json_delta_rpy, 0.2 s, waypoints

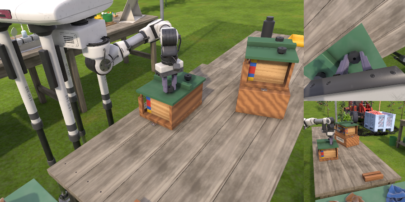R 594 -4 174, 0 0 -100, -61 -79 0, 33. Base. Camera 905 -844 672, -36 77 -53, 91 40 -5

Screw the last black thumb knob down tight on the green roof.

{"arm": {"position": {"x": -1.0, "y": 1.0, "z": -1.0}, "rotation": {"roll": 0.4, "pitch": 0.1, "yaw": -31.8}, "grip": 0.01}, "base": {"forward": 0.0, "left": 0.1, "turn_left": 0.0}}
